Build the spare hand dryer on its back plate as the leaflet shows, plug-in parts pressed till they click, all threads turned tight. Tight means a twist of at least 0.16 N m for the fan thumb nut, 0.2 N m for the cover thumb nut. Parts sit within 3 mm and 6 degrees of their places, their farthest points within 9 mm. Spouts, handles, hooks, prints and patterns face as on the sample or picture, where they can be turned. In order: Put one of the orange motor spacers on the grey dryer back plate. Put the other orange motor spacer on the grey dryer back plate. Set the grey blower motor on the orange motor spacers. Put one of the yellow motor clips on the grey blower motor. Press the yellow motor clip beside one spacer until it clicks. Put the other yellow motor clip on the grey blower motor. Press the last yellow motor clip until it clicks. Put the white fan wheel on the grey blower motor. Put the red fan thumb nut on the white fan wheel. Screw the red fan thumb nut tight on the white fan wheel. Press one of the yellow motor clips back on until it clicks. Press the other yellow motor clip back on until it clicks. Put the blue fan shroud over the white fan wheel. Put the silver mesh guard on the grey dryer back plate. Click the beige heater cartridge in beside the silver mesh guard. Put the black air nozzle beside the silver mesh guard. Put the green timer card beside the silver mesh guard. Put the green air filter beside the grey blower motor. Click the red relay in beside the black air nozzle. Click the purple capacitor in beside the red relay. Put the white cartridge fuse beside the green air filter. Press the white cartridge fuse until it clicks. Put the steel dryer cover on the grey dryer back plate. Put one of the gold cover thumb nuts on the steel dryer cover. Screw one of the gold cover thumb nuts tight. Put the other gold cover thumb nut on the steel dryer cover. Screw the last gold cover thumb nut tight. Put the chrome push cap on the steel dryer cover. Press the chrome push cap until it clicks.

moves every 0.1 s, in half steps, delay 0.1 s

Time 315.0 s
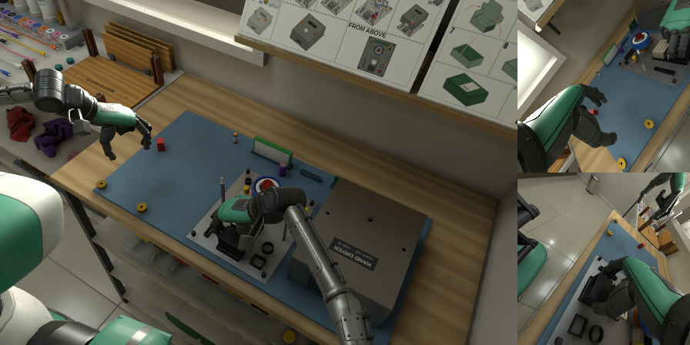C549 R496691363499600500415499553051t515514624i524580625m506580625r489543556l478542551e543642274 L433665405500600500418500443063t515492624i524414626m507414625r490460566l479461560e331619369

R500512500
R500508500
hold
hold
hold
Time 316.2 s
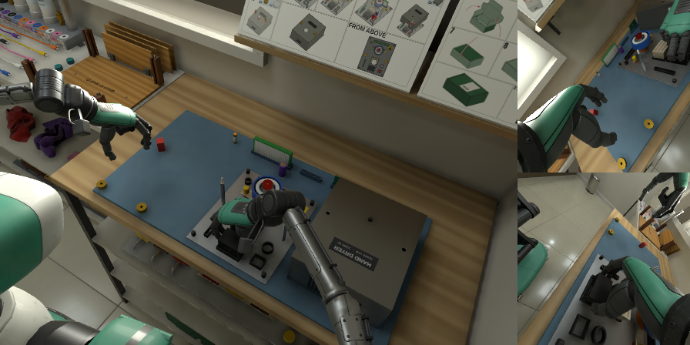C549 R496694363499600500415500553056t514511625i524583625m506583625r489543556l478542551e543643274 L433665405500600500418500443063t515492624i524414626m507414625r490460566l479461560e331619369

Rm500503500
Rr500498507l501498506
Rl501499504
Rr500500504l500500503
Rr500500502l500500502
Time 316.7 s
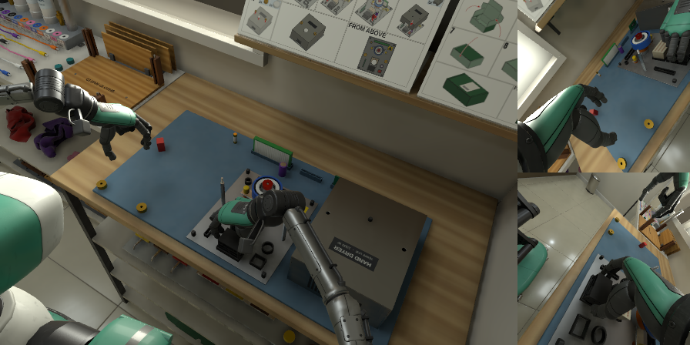C549 R496694363499600500415500553063t514508625i524585625m506586625r490541563l478540557e543643274 L433665405500600500418500443063t515492624i524414626m507414625r490460566l479461560e331619369

Rr500500502
hold
Rr500500502l501500501
R500492500
R500480500l501500501
R506462503501504499500
R513440507501508499500l500499501
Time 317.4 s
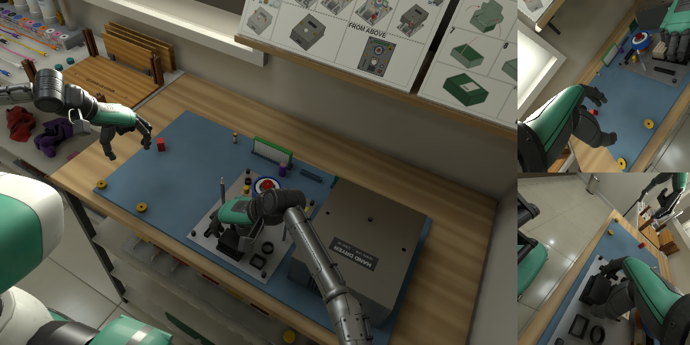C549 R496691363499600500415500553063t514508625i524585625m506586625r490541566l479540559e543642274 L433665406500600500418500443063t515492624i524414626m507414625r490460566l479461560e331619369

R528434518503518497500t501505500i500494500m500494500
R542446529502528496500t501511500i500489500m500489500
R554460537503536494500t500511500i500488500m500488500
R557466540503538494500t500511500i500488500m500488500
R558468538504538493500t500510500i500488500m500488500
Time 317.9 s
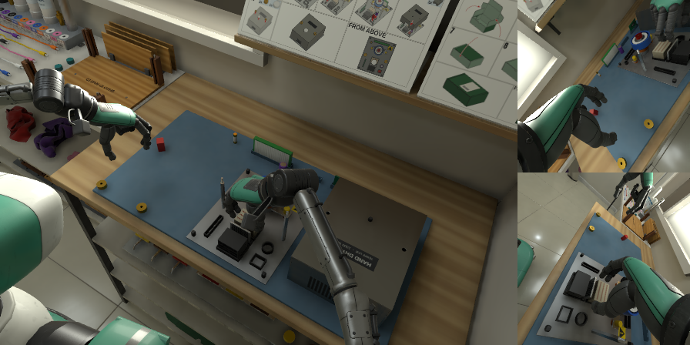C549 R505678369502600502427501568045t515516625i524576625m506576625r490541566l478539560e543640274 L433665405500600500418500443063t515492624i524414626m507414625r490460566l479461560e331619369

R557468540504538493500t500510500i500495500m500493500
R557468540506538494500t500508500i500494500m500495500e498484513
R557472540504538493500t500504500m500497500
R557476540504538493500t500501499i500498499
R557482540503538494500t500506498i499496499m500495499r500500499l501501499
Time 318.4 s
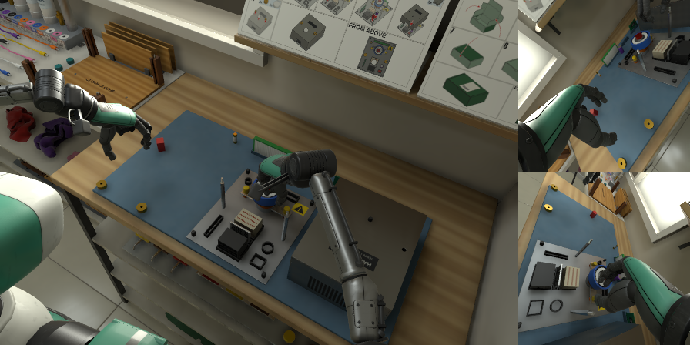C549 R522670380509600503457501590020t515529625i524564626m506564625r490541566l478539560e543636278 L433665405500600500418500443063t515492624i524414626m507414625r490460566l479461560e331619369

R557486540502538493500t500501500i500499500m500499500r500499500l501500500
R557492540502538493500i500500501
R557496540503538492500
R557500540503538492500m500501500
R557506540500538492500e491488537
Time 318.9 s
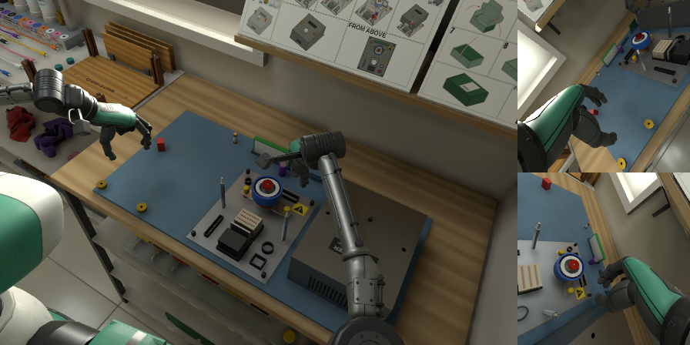C549 R537667391515599500491501600018t515530624i524563626m506563625r490540566l479539560e541634286 L433665405500600500418500443063t515492624i524414626m507414625r490460566l479461560e331619369

R556512541500538492500e488486542
R557514543500538492500
R557516543500538492500
R557520540499538493500
R558520541499538493500
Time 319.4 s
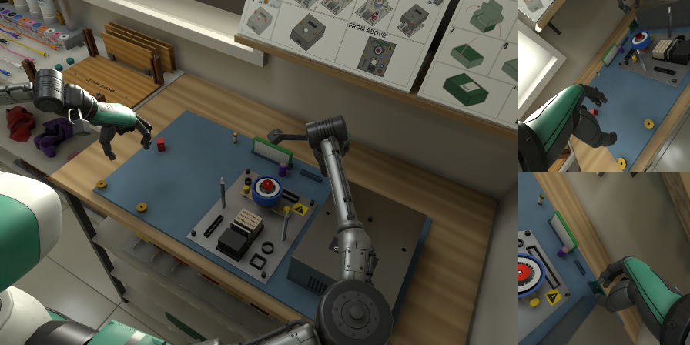C549 R553670401520598494525501597018t515530625i524563626m506563625r490540566l479539560e537632298 L433665405500600500418500443063t515492624i524414626m507414625r490460566l479461560e331618369

R556522541500536492500
R553522538500534492500
R539526529500526494500
R519528515499514496500
R506524503
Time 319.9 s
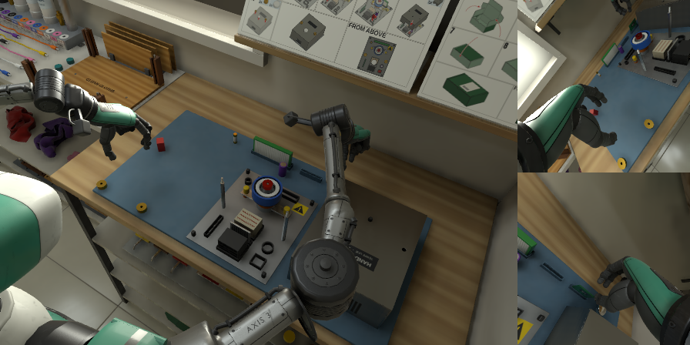C549 R565676410522597487551500586018t515530625i524563626m506563625r490540566l479539560e530634312 L433665406500600500418500443063t515492624i524414626m507414625r490460566l479461560e331618369

R501512499
hold
hold
hold
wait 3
R497508500501500501500
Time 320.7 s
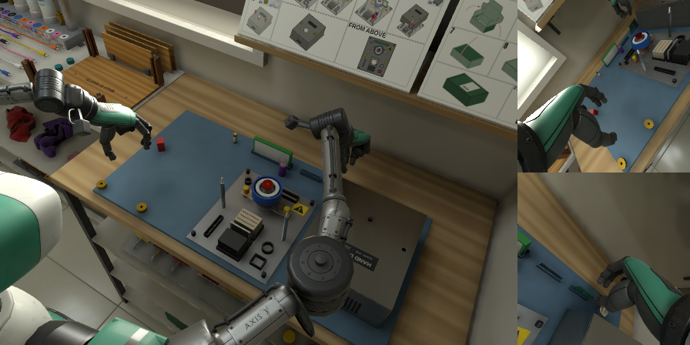C549 R566679410523596486552500585018t515530625i524563626m506563625r490540566l479539560e530635312 L433665406500600500418500443063t515492624i524414626m507414625r490460566l479461560e331618369

R496518498
R496526498
R497530500e503506497
R500530500e501504501
R500530500
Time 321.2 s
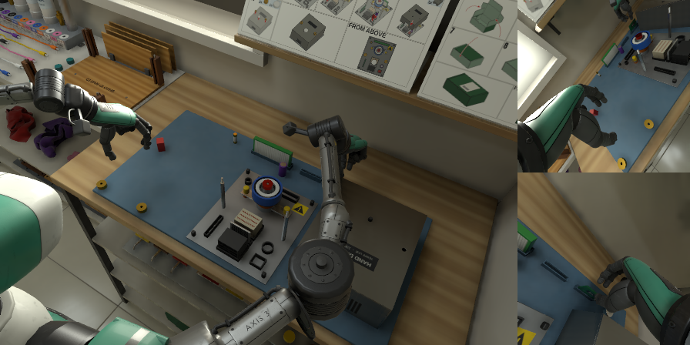C549 R565686410522597487552500585018t515530625i524563626m506563625r490540566l479539560e531636311 L433665405500600500418500443063t515492624i524414626m507414625r490460566l479461560e331619369

R500528500
R500532497
R500526497
R500522500
hold
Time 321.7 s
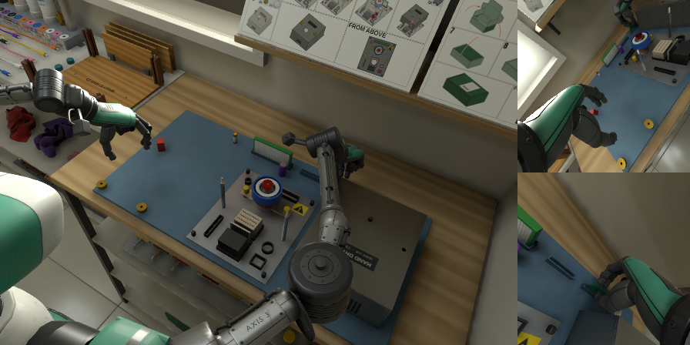C549 R565693410522597487552500585018t515530625i524563626m506563625r490540566l479539560e531639311 L433665405500600500418500443063t515492624i524414626m507414625r490460566l479461560e331619369

R500504500
hold
Rt500506500i500494500m500495500
hold
Ri500493500m500495500
Rt500505500i500493500m500495500
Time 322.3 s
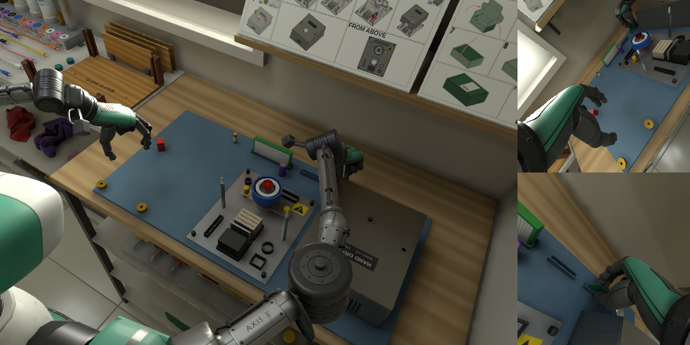C549 R565693410522597487552500585008t515535625i524558626m506559625r490540566l479539560e531639311 L433665406500600500418500443063t515492624i524414626m507414625r490460566l479461560e331619369

Rt500505500i500493500m500495500
Rt500505500i500494499m500495500
Rt500500499i500497499m500495500
Rt500505498i499495498m500499499l500500499
Rt501510497i498493498m499498498r500500497l500500498
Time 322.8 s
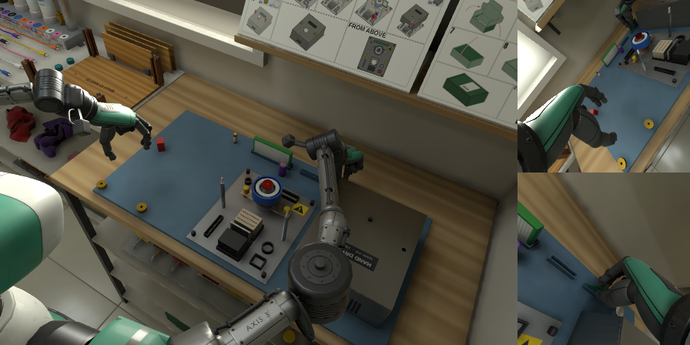C549 R565693410522597487552500585001t515537625i525553626m507553626r490540566l479539560e531639311 L433665406500600500418500443063t515492624i524414626m507414625r490460566l479461560e331619369

Rt501514495i498492497m499497497l501500497
Rt501513496r500500497
Ri497491497m500495498r500500497l501501497
Rr500500497
Rr500500497l500500498
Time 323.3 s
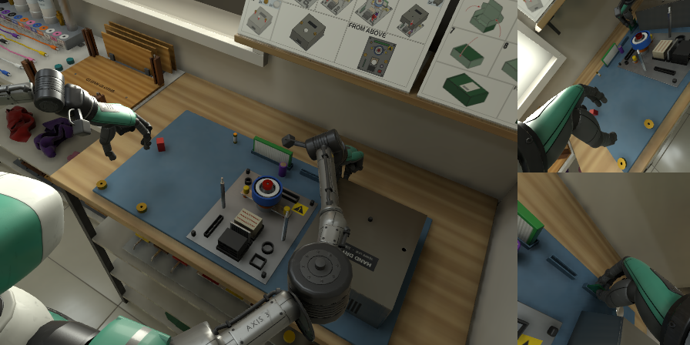C549 R565693410522597487552500585000t515539624i524553627m506553625r490540562l479539555e531639311 L433665406500600500418500443063t515492624i524414626m507414625r490460566l479461560e331619369

Rm500496498r500500497l500500498
R499492499
R499480499r500501497l500501498
R500458500
R499432499
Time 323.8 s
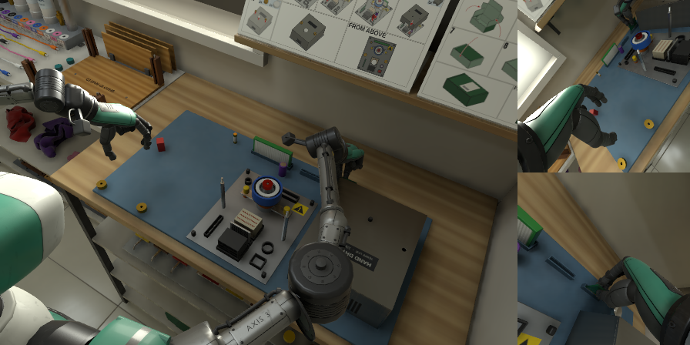C549 R565691410522597487552500585000t515538625i524552626m507553625r490540558l478540553e531639311 L433665406500600500418500443063t515492624i524414626m507414625r490460566l479461560e331619369

R490412495500496500500r500501499l500501499
R479402490500488500500e506460483
R461412482500480500500e514464468
R443432474500470500500i499494498r500501499l500501499e520472457
R432456468499464501500
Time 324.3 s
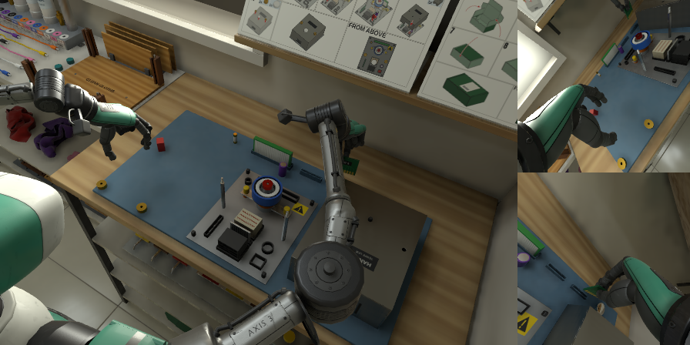C549 R558668407524597490540499592000t514538624i524551626m507554625r490541557l478541552e534630305 L433665406500600500418500443063t515492624i524414626m507414625r490460566l479461560e331619369

R429466466499462501500
R427478467499462501500t503513496r499502499
R427478470500460500500
R427482470500460500500
R427484467499462501500
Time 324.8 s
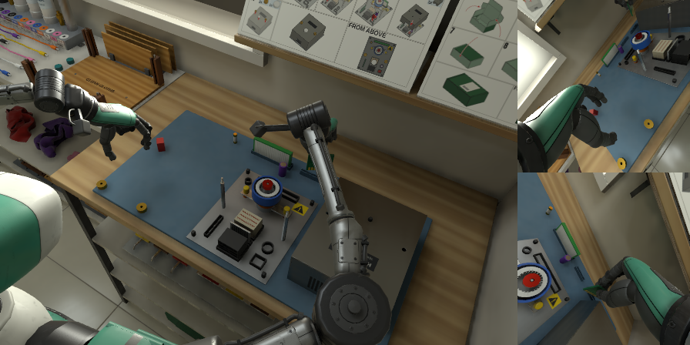C549 R539661399526596499506499600000t515538625i524551626m507554625r490543556l478542551e538630293 L433665406500600500418500443063t515492624i524414626m507414625r490460566l479461560e331618369

R427488467499462501500
R427494467499460501500
R429500468499460501500
R429504468499462501500
R429506468499462501500e506500478
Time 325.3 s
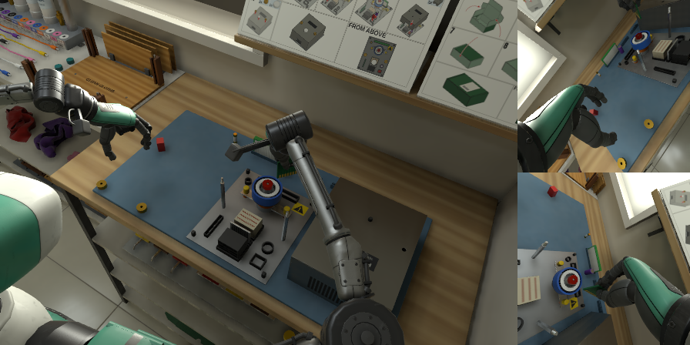C549 R520659391525596508472500596000t515538625i524551626m507554625r489543556l478542551e541631287 L433665406500600500418500443063t515492624i524414626m507414625r490460566l479461560e331618369

R427510467499462501500
R429516468499462501500
R429520468500460503500
R429524468500460503500
R429526468500462500500
